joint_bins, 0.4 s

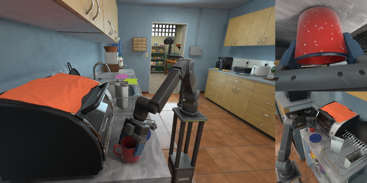R joints -47 40 80 -5 36 10, 452 395 976, 32 26 -91, -64 76 0, 79. Camera 465 818 1353, -9 -94 -32, -100 9 2

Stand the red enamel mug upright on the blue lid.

129 108 136 119 141 148 188
